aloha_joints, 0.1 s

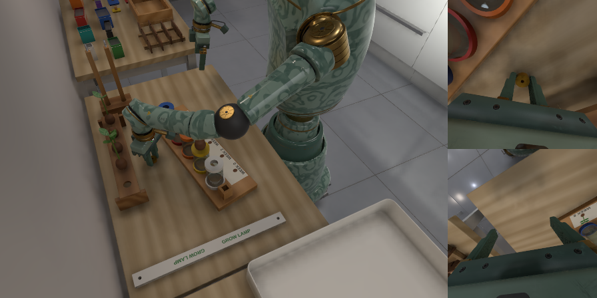R joints 104 42 -105 129 104 -92 112, 402 -143 141, 14 2 -99, -8 100 1, 110. L joints 75 29 -77 62 100 -96 33, 597 244 13, 0 0 -100, 46 89 0, 27. Torso joints 279. Base. Camera 422 918 821, -7 -65 -76, -99 12 -1
[1.306, 0.513, -1.348, 1.084, 1.745, -1.674, 0.583, 0.25, 1.814, 0.725, -1.834, 2.255, 1.814, -1.609, 1.959, 1.00, 0.279, 0.000, 0.000, 0.000]

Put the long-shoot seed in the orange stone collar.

[1.318, 0.525, -1.347, 1.109, 1.760, -1.695, 0.603, 0.17, 1.814, 0.725, -1.834, 2.256, 1.814, -1.609, 1.960, 1.00, 0.279, 0.000, 0.000, 0.000]
